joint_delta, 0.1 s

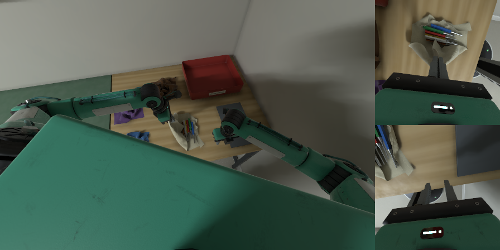R joints 42 27 -77 108 46 -92 46, 427 -58 88, 0 0 -100, 50 -87 0, 34. L joints 29 55 -57 123 53 -71 -2, 441 207 144, 15 -27 -95, -87 -50 0, 2. Torso joints 788. Base. Head 18 62. Camera 116 21 779, 44 14 -88, 31 -95 0

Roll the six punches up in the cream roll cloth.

L461562515517516572475499 E499500
